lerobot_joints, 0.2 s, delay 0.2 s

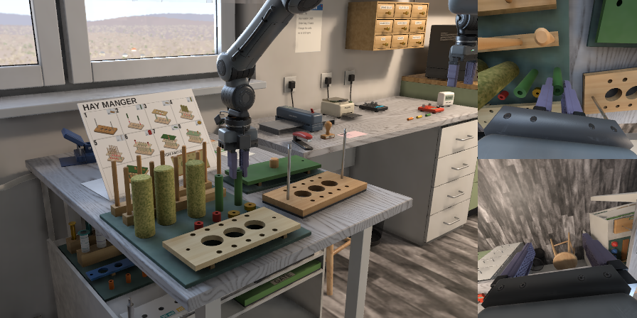R joints 64 73 -85 143 -84 -20 158, 254 -299 1043, 0 0 -100, 0 100 0, 94. L joints 48 70 -87 75 -51 -4 -98, 371 552 854, 0 0 -100, -19 -98 0, 21. Torso joints 575. Base. Camera -559 1207 1253, 78 -55 -30, -58 -82 0
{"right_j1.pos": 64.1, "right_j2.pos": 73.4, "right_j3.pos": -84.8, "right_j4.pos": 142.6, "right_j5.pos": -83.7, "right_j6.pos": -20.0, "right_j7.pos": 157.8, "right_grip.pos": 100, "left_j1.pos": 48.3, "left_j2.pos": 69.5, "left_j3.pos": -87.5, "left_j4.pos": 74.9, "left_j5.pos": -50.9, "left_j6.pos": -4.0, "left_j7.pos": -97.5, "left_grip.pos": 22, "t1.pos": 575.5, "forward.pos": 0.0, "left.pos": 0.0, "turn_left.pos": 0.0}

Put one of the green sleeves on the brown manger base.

{"right_j1.pos": 64.1, "right_j2.pos": 73.4, "right_j3.pos": -84.8, "right_j4.pos": 142.6, "right_j5.pos": -83.7, "right_j6.pos": -20.0, "right_j7.pos": 157.8, "right_grip.pos": 100, "left_j1.pos": 49.9, "left_j2.pos": 72.2, "left_j3.pos": -86.4, "left_j4.pos": 78.8, "left_j5.pos": -53.7, "left_j6.pos": -4.7, "left_j7.pos": -96.6, "left_grip.pos": 13, "t1.pos": 575.6, "forward.pos": 0.0, "left.pos": 0.0, "turn_left.pos": 0.0}
